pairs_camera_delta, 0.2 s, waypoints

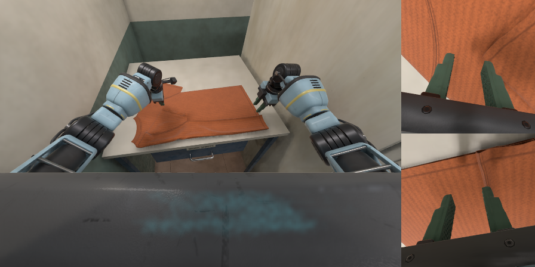R 295 -140 710, -17 45 88, 14 89 -43, 36. L -208 -181 736, -5 23 97, 13 97 -22, 36. Base. Head 0 54. Camera 715, 0 -58 -81

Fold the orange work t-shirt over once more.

R: position x=-1 y=-6 z=+3 rotation rx=+1.3 ry=+0.0 rz=+0.4 | L: position x=+0 y=-5 z=-7 rotation rx=+0.4 ry=-0.3 rz=+0.2 | base forward=+0 left=+0 turn_left=+0.0 | head pan=+0.1 tilt=+0.0
